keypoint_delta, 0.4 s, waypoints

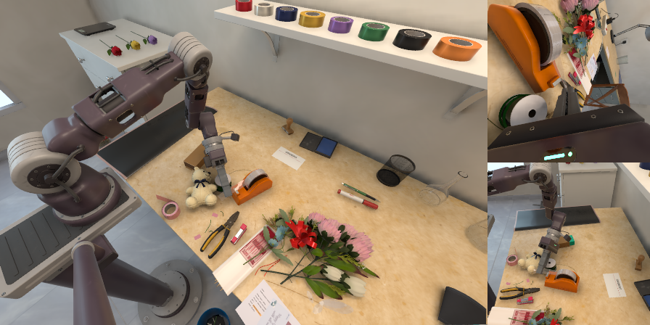R -53 561 338, 29 58 -76, 17 -81 -56, 2. Camera 632, 0 77 64, 100 0 0

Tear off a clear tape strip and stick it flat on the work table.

R480512475521521534522532535
